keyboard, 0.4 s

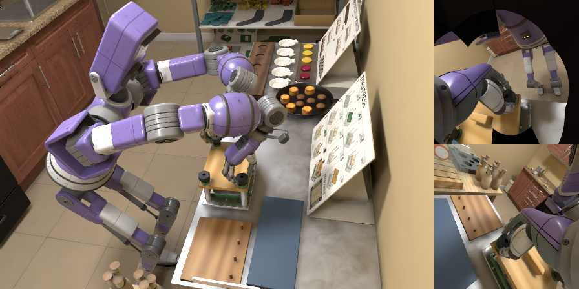R -9 802 777, 0 100 -1, -94 -1 -35, 29, tips 12 24 124, 24 67 125, 6 67 125, -10 43 55. L -86 802 974, 0 100 -1, 94 1 35, 28, tips 15 -24 124, 24 -68 126, 5 -67 125, -10 -42 56. Base. Camera 936, -7 65 76, 99 10 0

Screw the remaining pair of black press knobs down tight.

R> w1 e5 z4 thumb -6 -16 3 index 1 8 2 middle 0 8 2 ring 0 -1 1 L> e5 z4 thumb -2 15 4 index 1 -10 2 middle 0 -8 2
